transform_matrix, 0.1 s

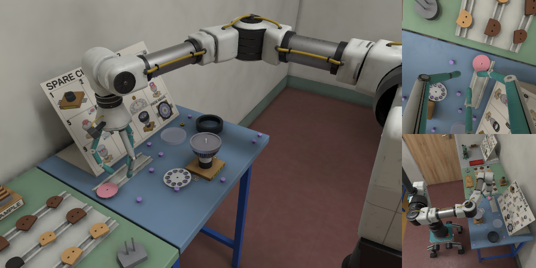R 635 100 74, -1 0 -100, 97 -24 -1, 47, tips 0 -30 199, 25 15 200, -26 15 200. Base. Camera 100 528 644, 45 -69 -57, -83 -55 0
matrix: 0.239 0.971 -0.012 0.635 0.971 -0.239 0.002 0.100 -0.001 -0.013 -1.000 0.074; gripper: 0.047; thumb: 0.000 -0.030 0.199; index: 0.025 0.015 0.200; middle: -0.026 0.015 0.200
base: 0.000 0.000 0.000

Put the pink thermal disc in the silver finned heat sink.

matrix: 0.024 1.000 -0.001 0.659 1.000 -0.024 -0.002 0.135 -0.002 -0.001 -1.000 0.048; gripper: 0.048; thumb: 0.000 -0.031 0.199; index: 0.026 0.015 0.200; middle: -0.027 0.015 0.200
